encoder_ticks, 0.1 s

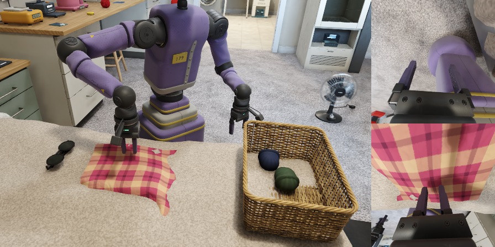R joints 24 89 -36 115 77 -67 62, 296 -330 629, 0 0 -100, -56 -83 0, 22. L joints -3 29 -14 115 22 -90 23, 251 194 504, 0 0 -100, 0 -100 0, 68. Torso joints 139. Camera 978 -605 1148, -70 50 -51, 57 82 2
2326,3058,1634,3356,2924,1285,2756,22,2014,2378,1893,3361,2302,1024,2312,68,139

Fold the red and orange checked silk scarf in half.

2316,3030,1624,3336,2894,1295,2755,22,2014,2378,1893,3361,2302,1024,2312,68,139
